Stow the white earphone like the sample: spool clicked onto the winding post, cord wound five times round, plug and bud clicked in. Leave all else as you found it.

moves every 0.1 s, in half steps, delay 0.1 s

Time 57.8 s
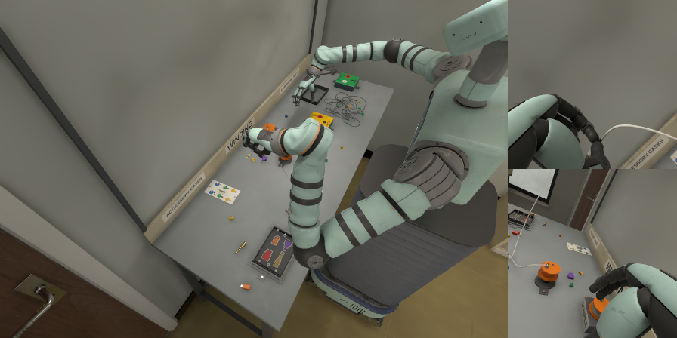C550 R547686500503593462413483453068t513499604i517579605m504580605e635637515 L492630374467592520579539453000t515470591i516456591m505462553e529663319

R481508452511498502500 L459476409498476518500e512516498
R471512432518496502500 L458476407498476518500e509516501
R464514417520494503500 L458474407497474516500e506510504
R459514410520494503500 L459474409497474516500e506508504
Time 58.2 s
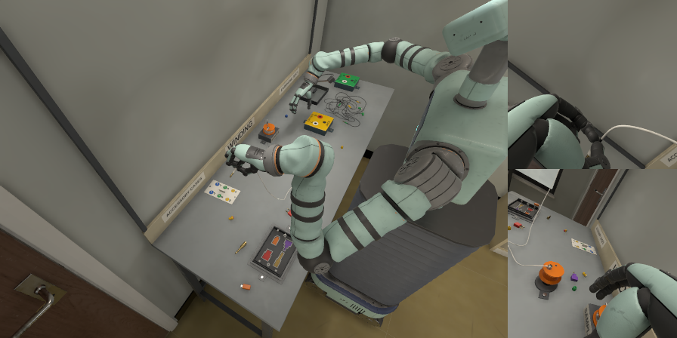C550 R542689488502596473415488449068t513499604i518579605m504580605e632637515 L480623351451587511581550469000t515469591i516456591m505462553e531665317

R461514408522496503500 L457476409497476516500e504506501
R461516410523496505500 L459476409497476516500e503504497
R461516410523494505500 L459474409498474518500
R461518410522494503500 L459474410498474518500
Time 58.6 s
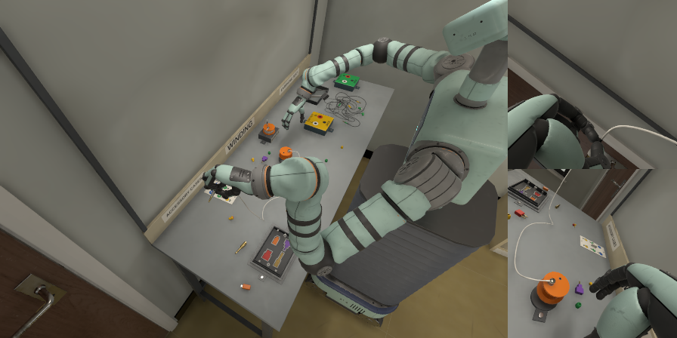C550 R533693471501599487417494445068t513499604i518579605m504580605e619635511 L471618333442581502579558480000t515469591i516456591m505462553e532666316

R467528420518496502500e432500459 L461478416497476516500
R474540435511498502500e447512459 L464480424497480514500
R484538455505498502500 L473484442498484511500
R492528473 L483488464499488509500
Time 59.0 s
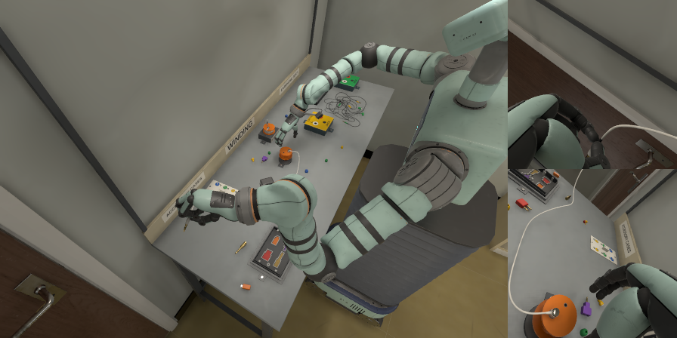C550 R525701453500600501419501442068t513499604i518579605m504580605e605635502 L461613312432573490574567493000t515469591i516456591m505462553e533664312

R500518487 L494492483499492504500t501494497i501504498
L501496496t501496498i500502499
Lm500501502
R503496501 Lt500497498m500501503
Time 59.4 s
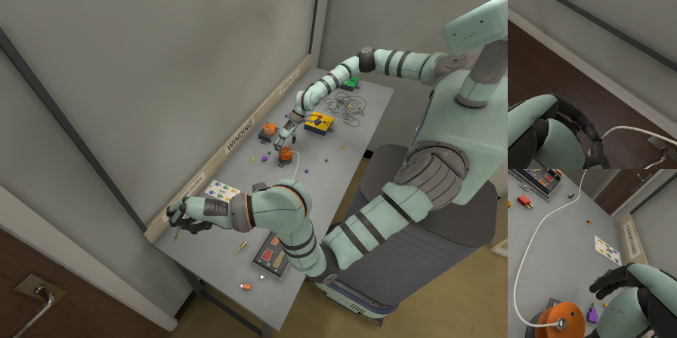C550 R524704450500600501419500442068t513499604i518579605m504580605e603638499 L459612309431571487572569496000t515469591i516455592m505462553e533664311

Lm500501503
Lm500500502
R503496503 L504496501
R504496505 L505496502
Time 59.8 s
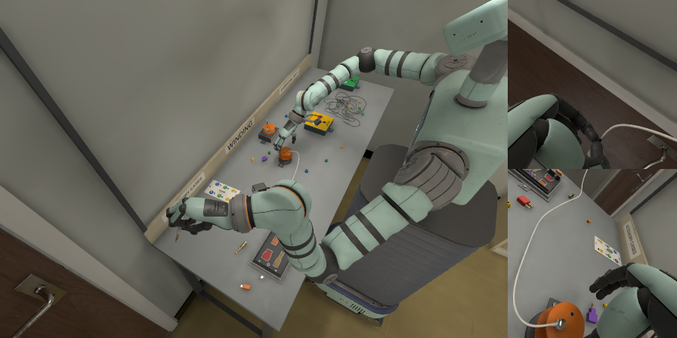C550 R524704450500600501419500442068t513499604i518579605m504580605e603638499 L459612309431571486572569496000t515469591i516455592m505463556e533664311

L506496504
L505496502
R504498501
hold
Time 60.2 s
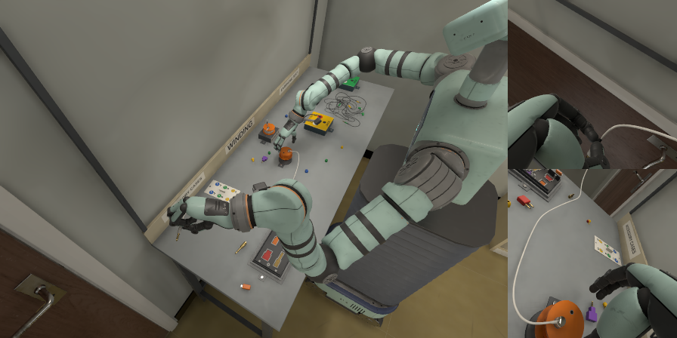C550 R524704451500600501419500442068t513499604i518579605m504580605e603638499 L459612309431571486572569496000t515469591i516455592m505463556e533664311

hold
hold
hold
hold
